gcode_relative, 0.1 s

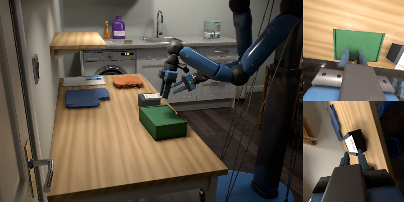R 444 -222 118, 81 -32 -49, -46 18 -87, 28. L 593 61 190, 21 0 -98, -1 -100 -1, 28. Base. Camera 983 1282 626, -24 -91 -34, -97 25 1

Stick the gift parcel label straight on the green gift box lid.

T1 G91 G1 X10.8 Y-3.9 Z-6.3
